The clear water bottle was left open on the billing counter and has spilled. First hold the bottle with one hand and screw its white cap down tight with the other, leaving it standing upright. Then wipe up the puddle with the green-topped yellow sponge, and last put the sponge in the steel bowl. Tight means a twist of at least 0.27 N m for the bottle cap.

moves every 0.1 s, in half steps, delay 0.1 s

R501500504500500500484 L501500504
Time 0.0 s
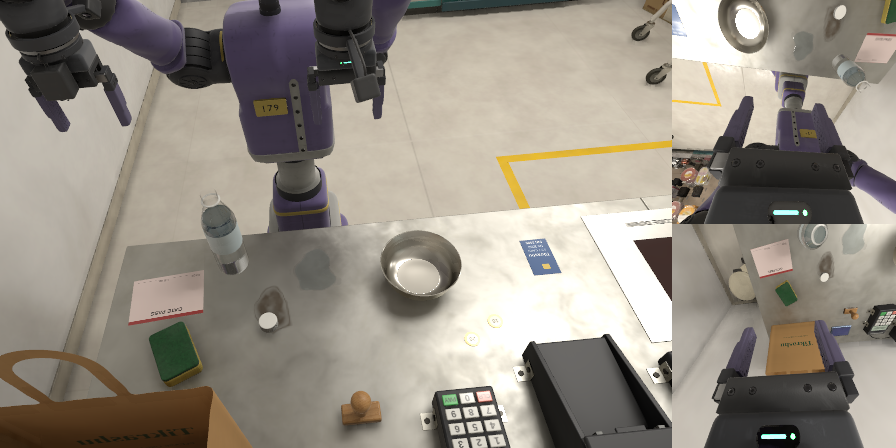C550 R417583370500600500600500508068e406563419 L497590378500600500400500492068e519560427

R508516499500506500500 L493512505498508507500
R521540493500516500500e488516485 L479530507495520517500e537520491
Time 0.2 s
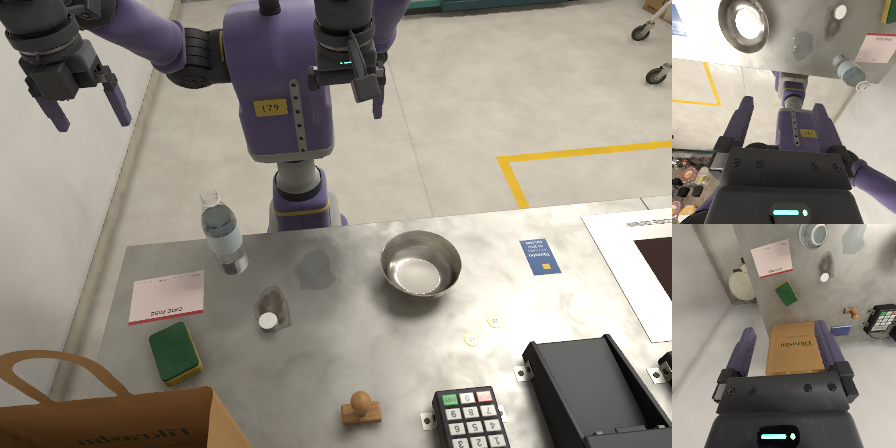C550 R417584370500600500600500507064e406563419 L497591378499600500400499493068e519560427

R533564484500528500500e483528476 L465550510492534526500e560538483
R545584476500538500500 L453566512487544536500e571554479
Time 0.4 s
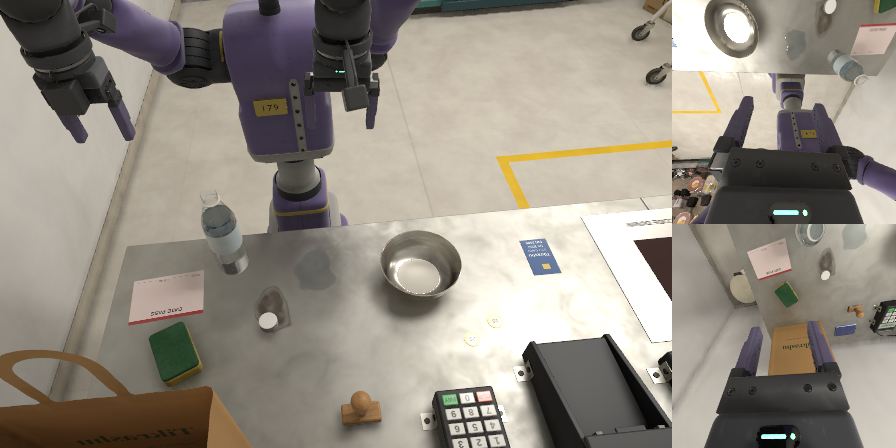C550 R420590369500600500600500499052e404564418 L494595378492600498400492503068e523562427

R550596472500542500500 L448574514485550541500
R551600471498544501500 L445574517484552544500
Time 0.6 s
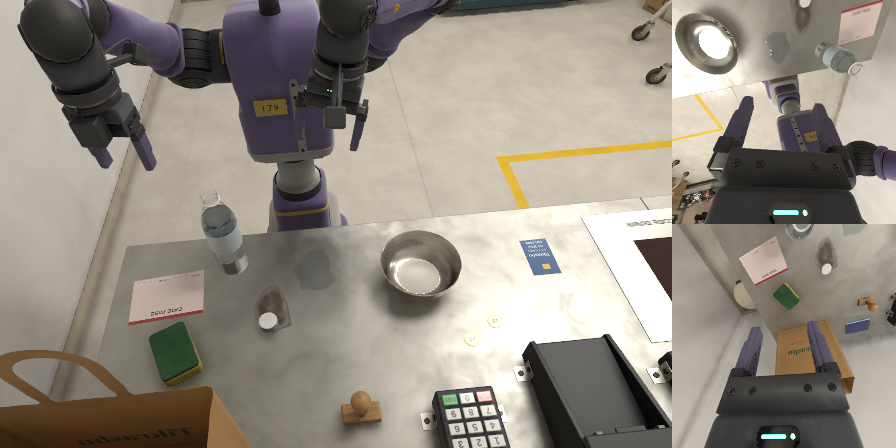C550 R425600365500600501599501483052e403567415 L488604379477597496405479522068e531567425

R550600472497544499500e515538459 L443574518479552543500
R548600473499544498500e517552452 L443572518475548543500
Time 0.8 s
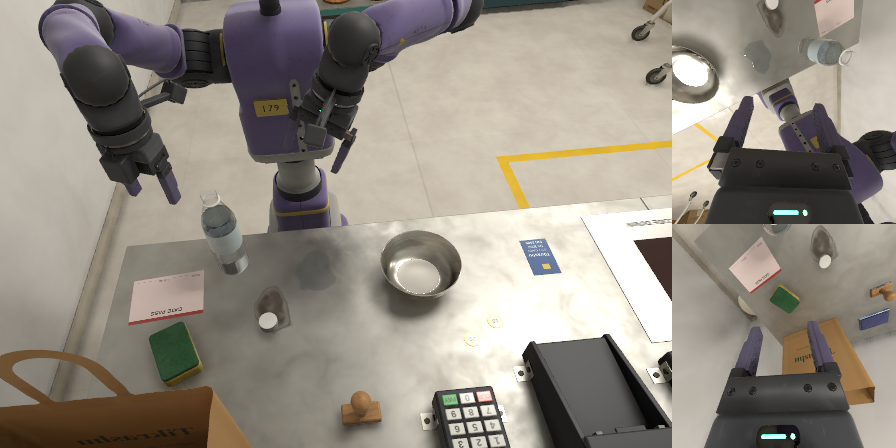C550 R431611362499600500594501467052e404570412 L481612381461592495416466542068e538573424

R548600473499544498500 L445574517470546542500
R550600472497544499500 L448574516466544542500
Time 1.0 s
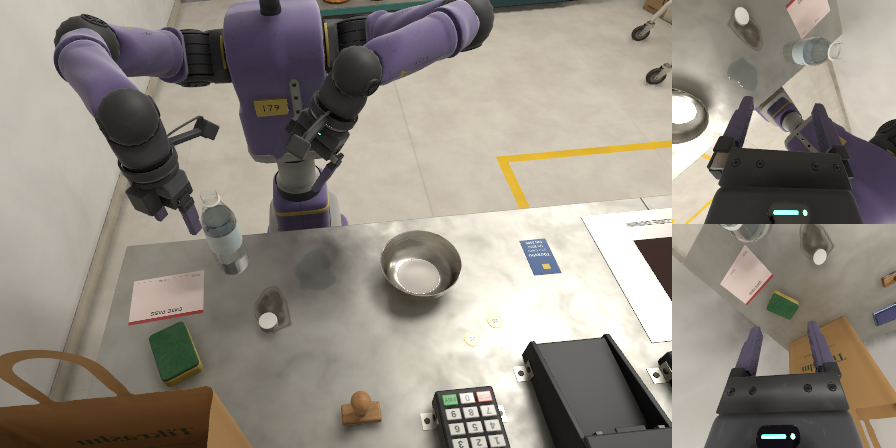C550 R436623358499600501587501451052e405575407 L475620382446584495431459560068e542580422

R549602477497544499500 L450574515464540542500
R547602483497544499500e539562461 L452576515460536542500
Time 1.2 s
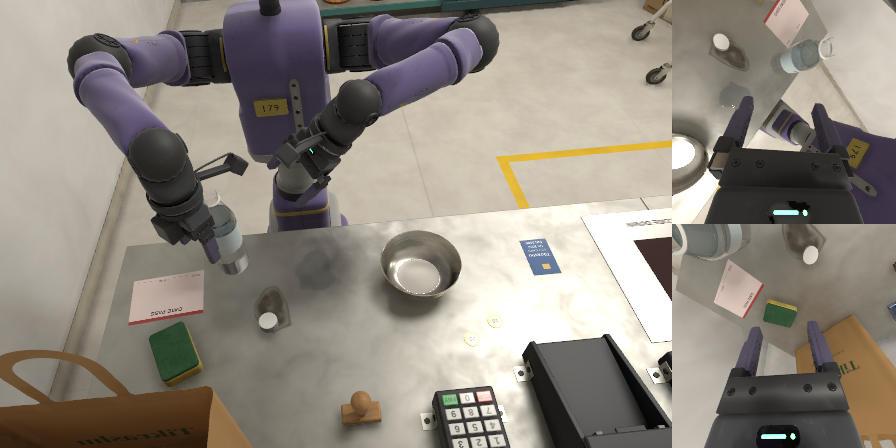C550 R442634355499600501578501437052e409580403 L469629384432573494449459576068e546589421

R545604489497544499500 L454576514455532541500
R546606492497544499500 L457576515453532542500
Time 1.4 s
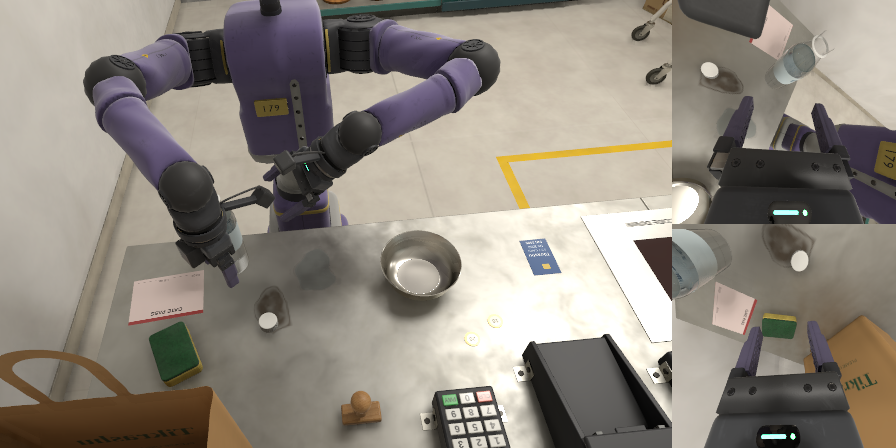C550 R447646353500600500566501425052e413586399 L464637385421561493466466588068e548598419

R542598498497542499500 L460570514456528539500
R535586503499536498500 L468562511461520533500
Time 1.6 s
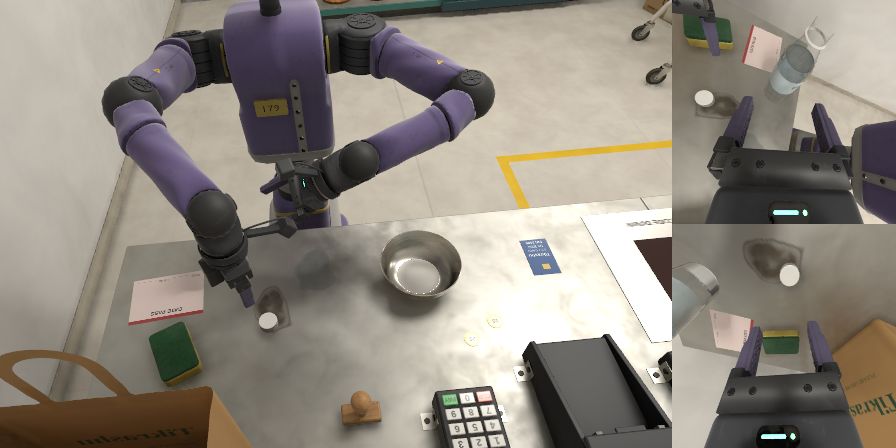C550 R452658352500600500553500415052e418593396 L459646386412546494482478596068e548611418

R525568506500528500500 L476550510469514526500
R517550507498520501500 L482538508477512519500
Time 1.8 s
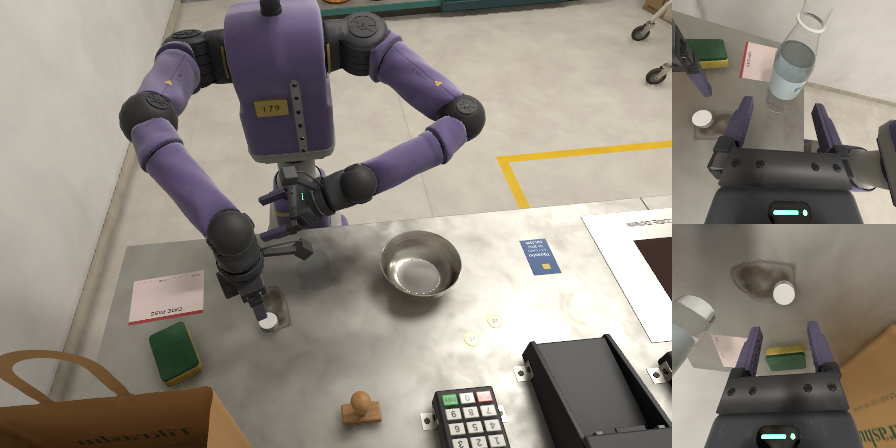C550 R456667352500600501541501409052e422599394 L456652387406535495491490599068e547623419

R510532505497514499500 L486526507484508514500
R506518504497508499500 L491514505490504508500
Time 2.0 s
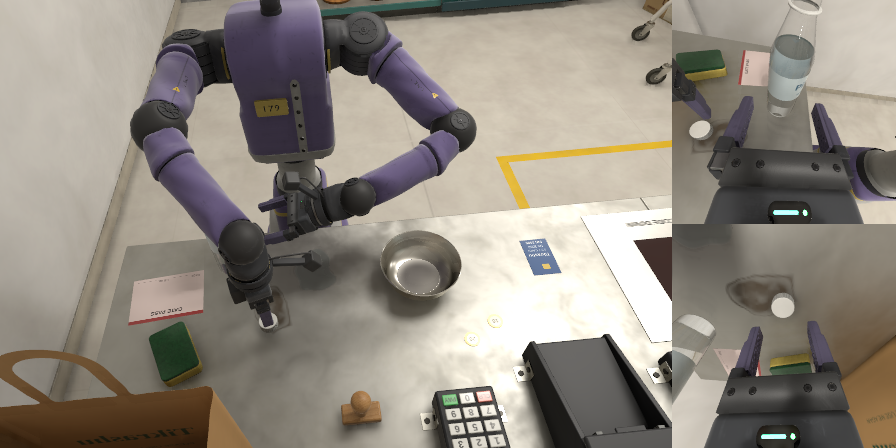C550 R458672352500600500535501406052e425602394 L454656387404528497496497600068e545632422

R502506506 L495506504
L497502503498500501500e496498495
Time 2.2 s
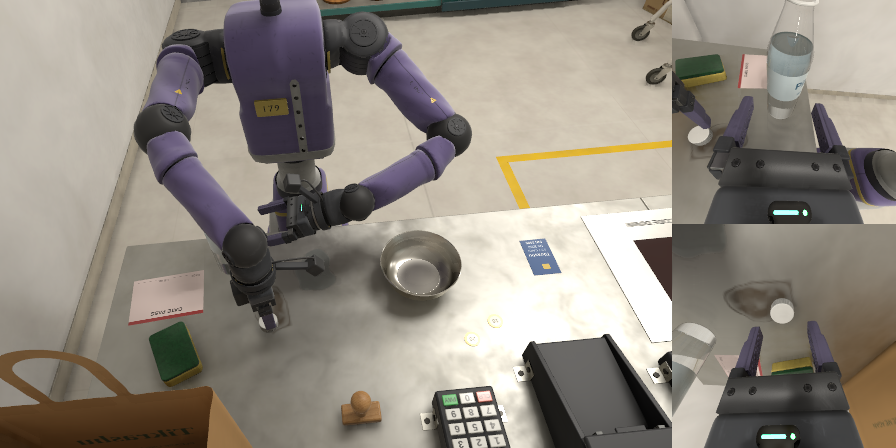C550 R458673352500600500533500405052e426604394 L454657388404526497497500600068e544635423

R499498503500500500500 Le497498497
hold
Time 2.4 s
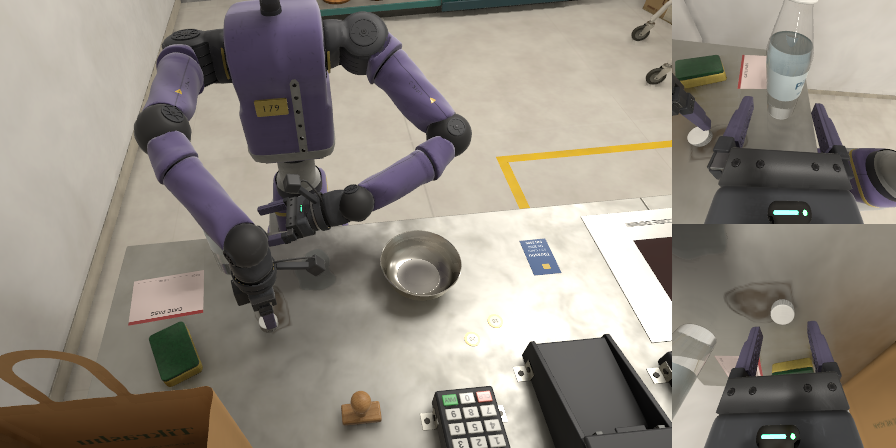C550 R459673352500600500533500405052e426604394 L454657388403526497497501600068e544635422

hold
R498498505
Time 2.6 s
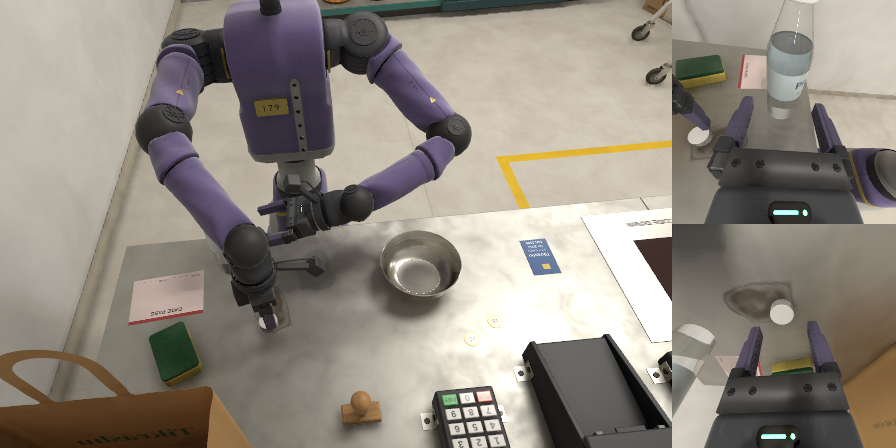C550 R459673352500600500533500405052e426604394 L454657388403526497497501600068e544635423

L499498503
hold
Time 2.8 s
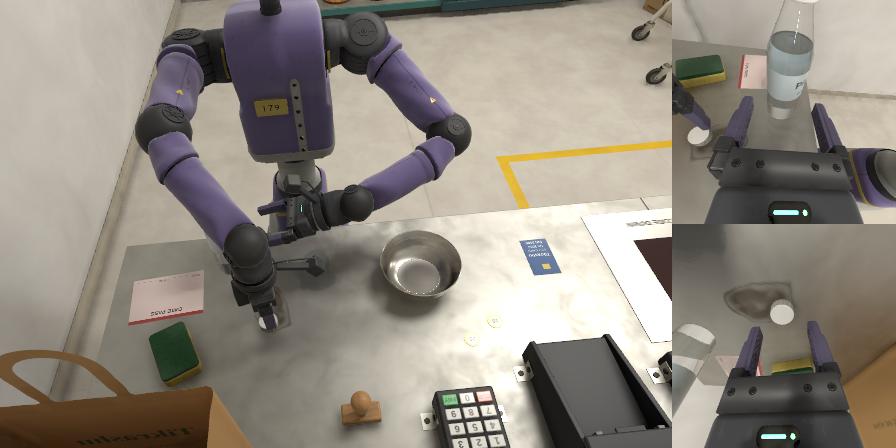C550 R459673352500600500533500405052e426604394 L454657388403526497497500600068e544635423

L498496505
hold
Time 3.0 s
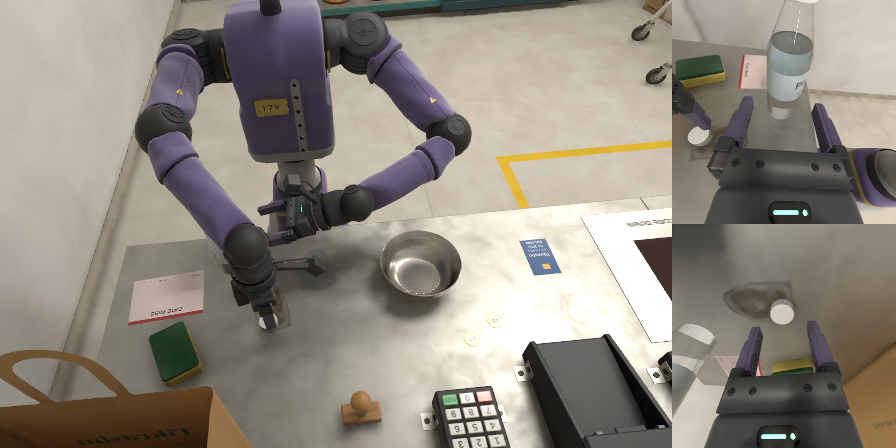C550 R459673352500600500533500405052e426604394 L454657388403526497497500600068e544635423

hold
R498502505 L495500504
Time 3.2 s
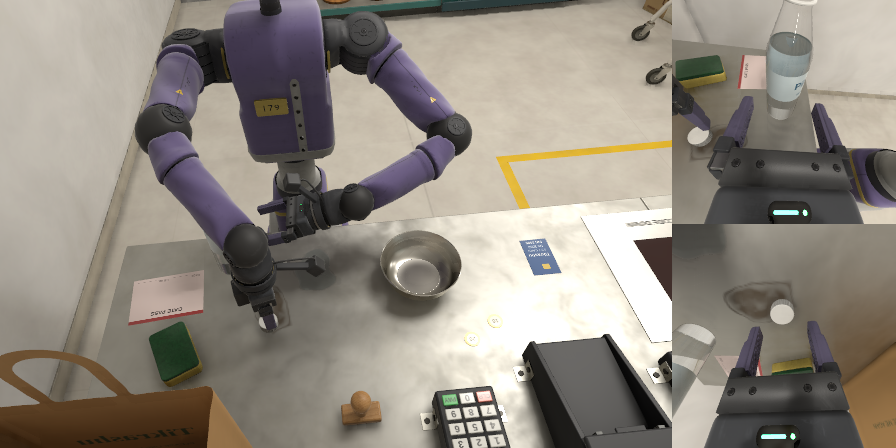C550 R459673352500600500533500405052e426604394 L453657388403526497497501600068e544635423

R496516506 L479500505500502500500
R496530506 L460502506
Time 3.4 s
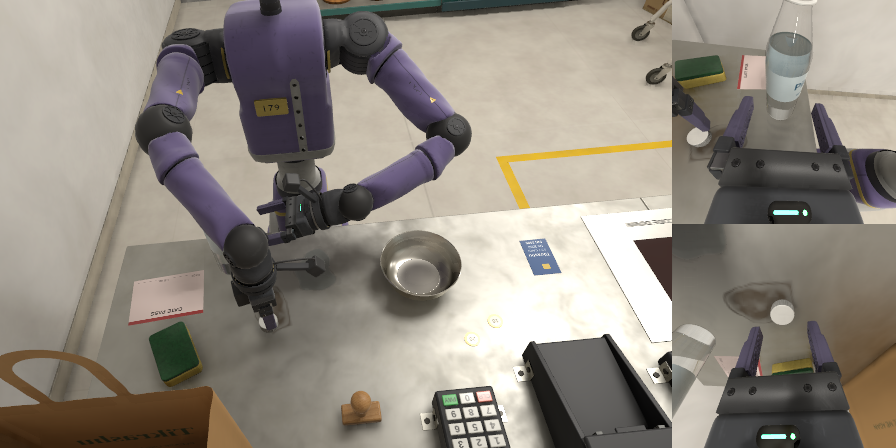C550 R459674352500600500533500405052e426604394 L453657388403526497497500600068e544635422

R496540506e501544502 L447502506500502500500
R494542506e501546502 L441500506502502499500
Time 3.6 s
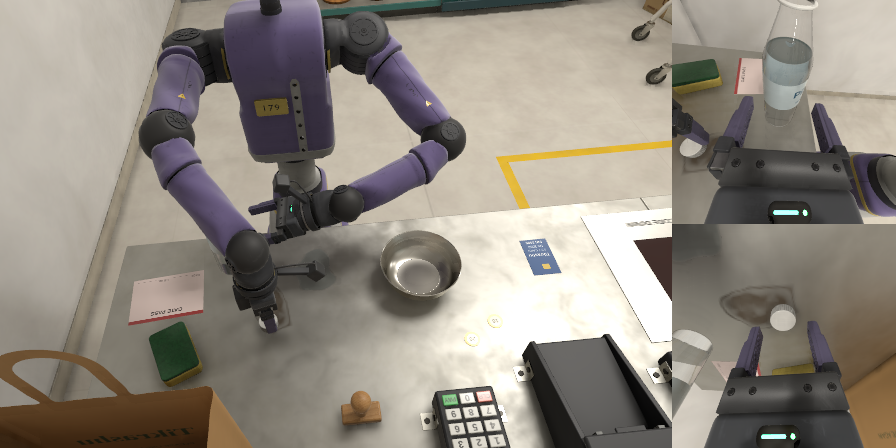C550 R458678353500600500533500406052e427606394 L447658388403526498498500600068e541636420

R496534506500502500500e508536504 L442498503
R498520505 L450498503
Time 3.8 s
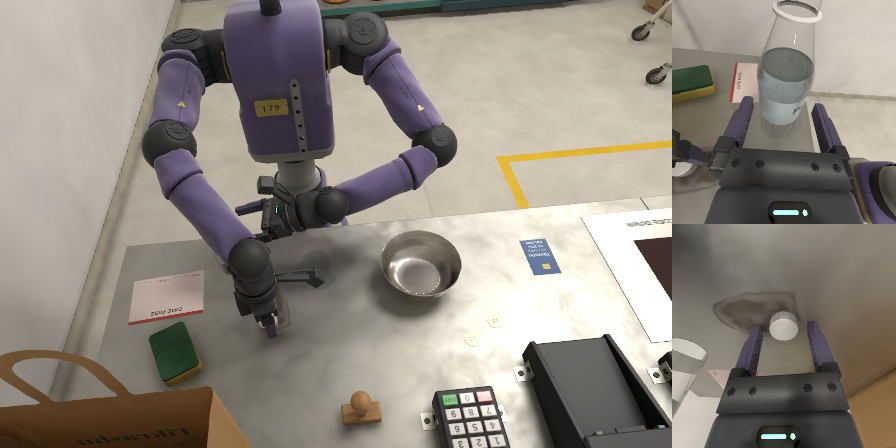C550 R458683353500600500532500405052e426611394 L441658388403526499499499600068e536636417

R498508507 L461498503
L472498504
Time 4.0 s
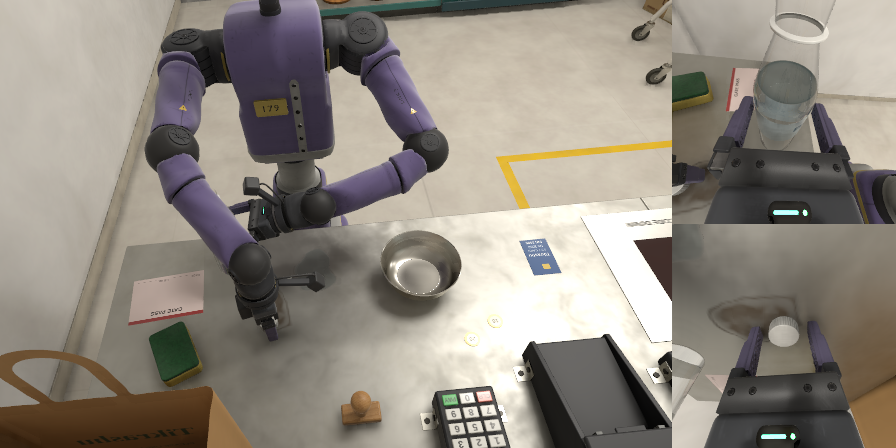C550 R458685353500600500532500405052e427613394 L436658388403526499499499600068e532636414

R499498504 L484498503
hold
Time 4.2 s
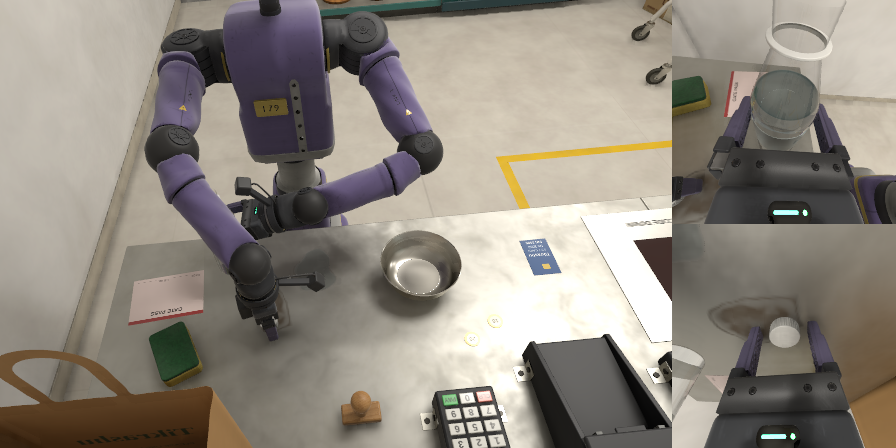C550 R458685353500600500532500405052e427613394 L433658388403526499499500600068e529635412

hold
hold
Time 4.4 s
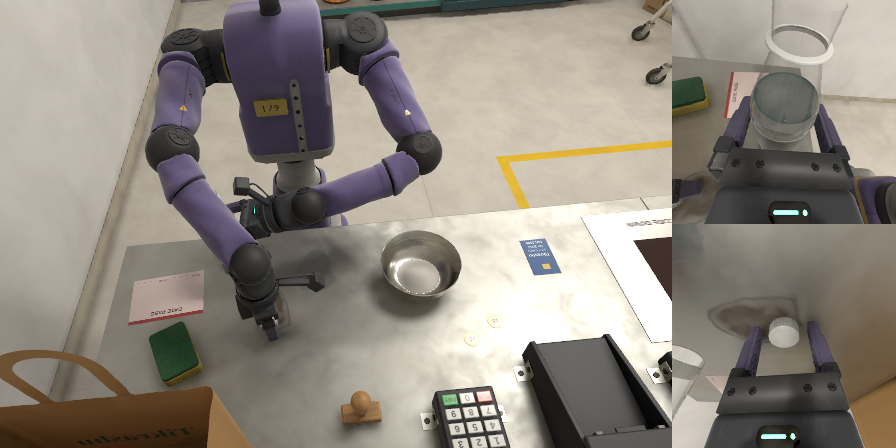C550 R458685353500600500532500405052e427614394 L433658388403526499499500600068e529635412

hold
hold
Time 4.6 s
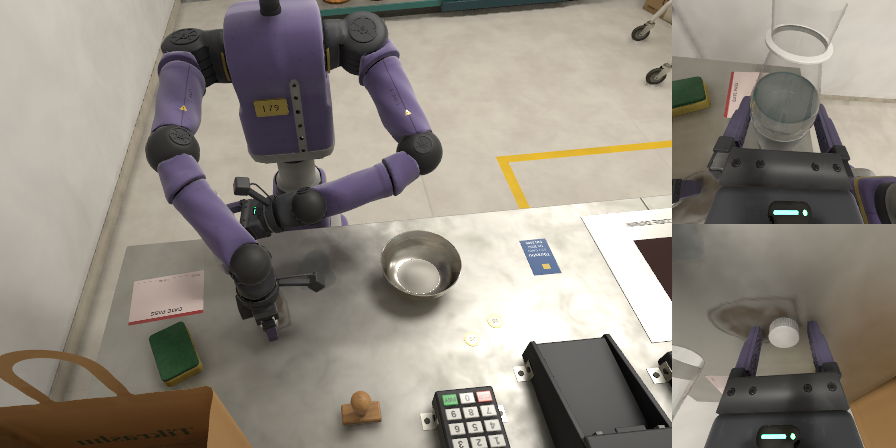C550 R458685353500600500532500405052e427614394 L433658388403526499499500600068e529635412

R498496507
R499496509
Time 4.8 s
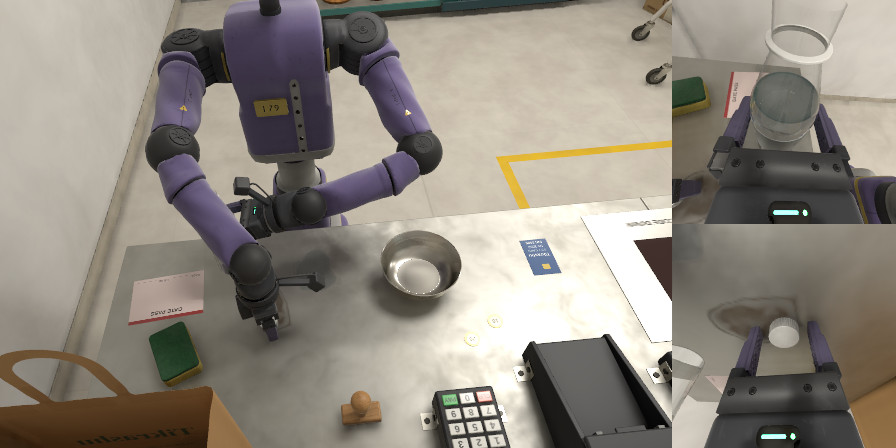C550 R458685353500600500532500405052e427614394 L433658388403526499499500600068e529635412

R498496507
hold
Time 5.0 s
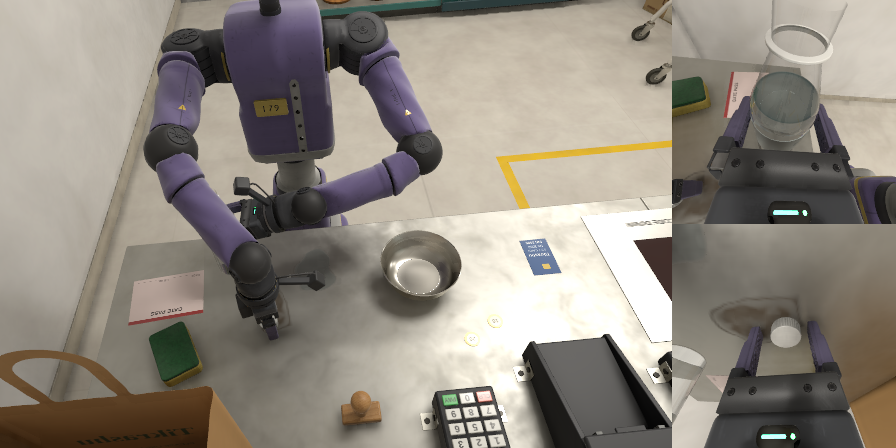C550 R458685353500600500532500405052e426613394 L433658388403526499499500600068e529635412

hold
R498498505500500500492 L499498504500500500492
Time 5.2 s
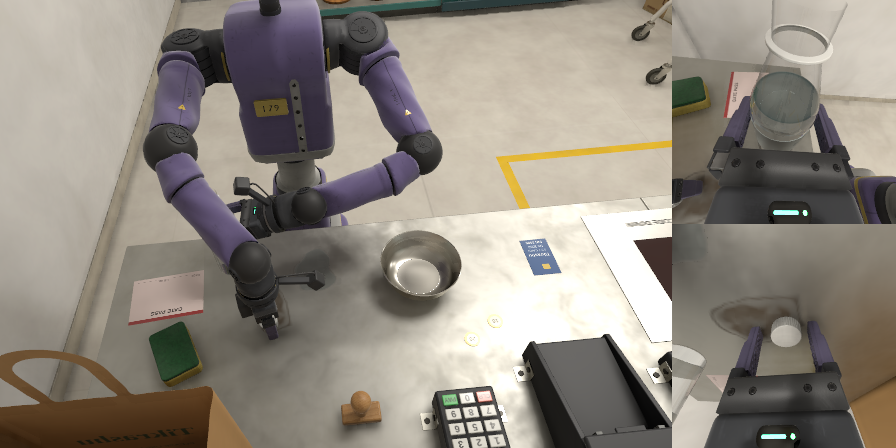C550 R458685353500600500532500405052e426613394 L433658388403526499498500600068e529635412

hold
R499498504 L499498504500502500492
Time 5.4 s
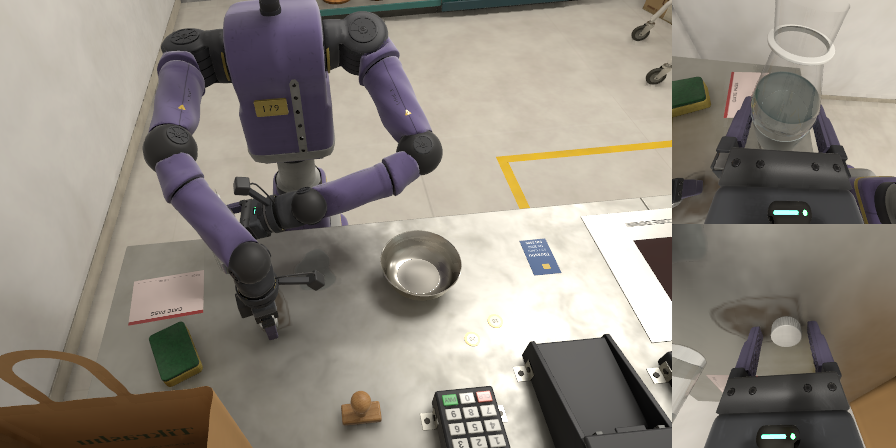C550 R458685353500600500532500405051e426613394 L433658388403526499498499600062e529635412

R499498504500500500492
L499498504498500501492
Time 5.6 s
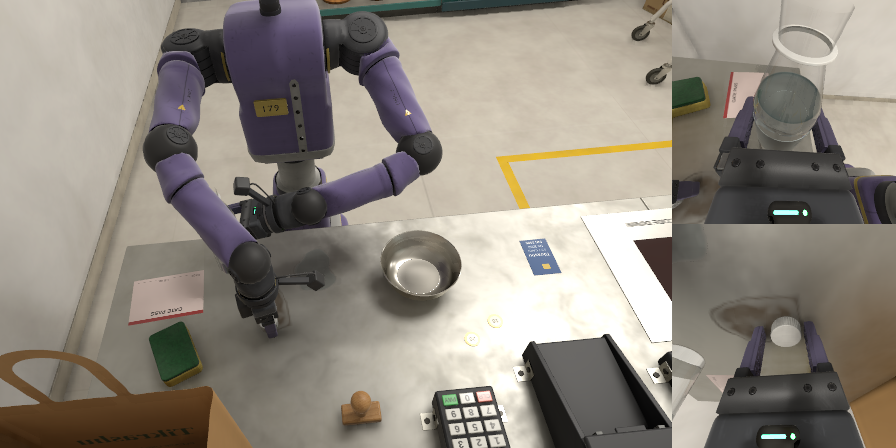C550 R458685353500600500532500405038e426613394 L433658388403526499499499600061e529635412

R499498504499500498492
hold
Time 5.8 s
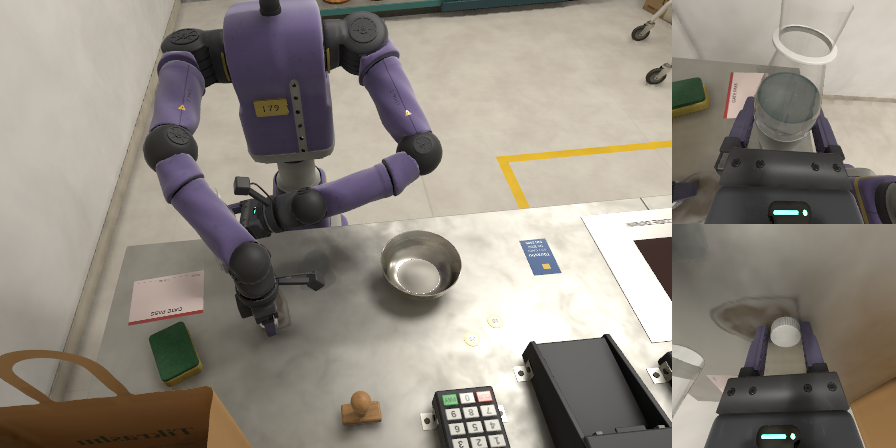C550 R458685353500600500532500405033e426613394 L433658389403526499499500600060e529636412

R499498504500500500492
hold
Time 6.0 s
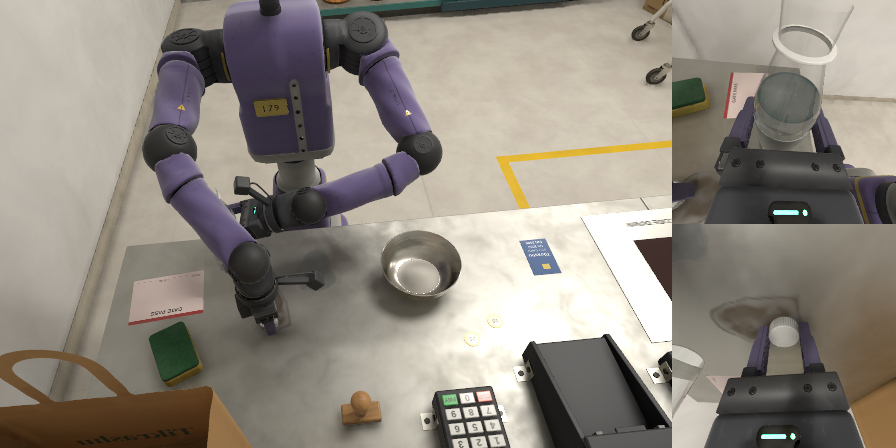C550 R458685353501600500532500405033e426613394 L433658389403526499499500600060e529636412

hold
hold
